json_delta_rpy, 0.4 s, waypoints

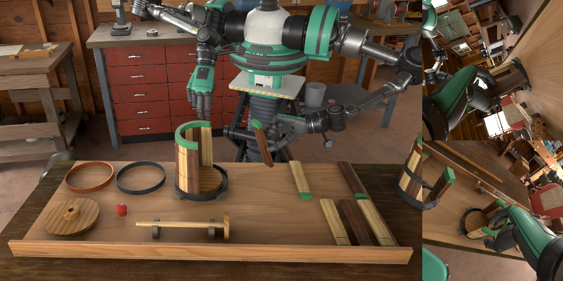R 451 -47 1004, -11 -3 -99, 97 21 -12, 38, tips 15 21 125, 23 73 126, 6 74 125, -10 40 66, -22 39 60. L 438 145 921, 80 -47 -38, 51 86 -1, 29, tips 15 -25 124, 24 -69 125, 6 -69 124, -10 -43 56, -22 -42 51. Base. Camera 1251 368 1440, -76 -39 -52, -45 90 -1

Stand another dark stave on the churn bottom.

{"right": {"position": {"x": -9.7, "y": 73.9, "z": 32.1}, "grip": 0.32, "thumb": {"thumb_x": 0.0, "thumb_y": 5.4, "thumb_z": -0.5}, "index": {"index_x": 0.0, "index_y": -3.8, "index_z": -0.5}, "middle": {"middle_x": 0.0, "middle_y": -3.6, "middle_z": -0.1}, "ring": {"ring_x": 0.0, "ring_y": 0.0, "ring_z": -1.0}, "little": {"little_x": 0.2, "little_y": 0.0, "little_z": 0.1}}, "left": {"position": {"x": 0.0, "y": 0.1, "z": 0.1}, "grip": 0.15, "thumb": {"thumb_x": 1.6, "thumb_y": -21.1, "thumb_z": -6.1}, "index": {"index_x": -1.2, "index_y": 10.4, "index_z": -2.7}, "middle": {"middle_x": -0.5, "middle_y": 10.0, "middle_z": -3.6}, "ring": {"ring_x": -0.1, "ring_y": -0.3, "ring_z": -0.2}, "little": {"little_x": 0.4, "little_y": 0.0, "little_z": 0.0}}, "base": {"forward": 0.0, "left": -0.1, "turn_left": 0.0}}
